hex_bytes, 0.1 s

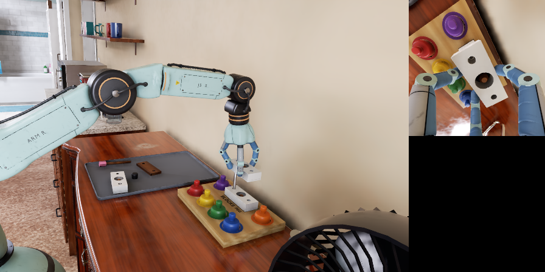R 134 374 887, 12 99 7, 84 -7 -54, 56, tips 0 -34 146, 36 21 147, -29 13 145. Base. Camera 1480, 2 30 95, 100 -6 0

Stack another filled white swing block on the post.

800800800800800800B5F80080080080080080080C80E7FF800800800
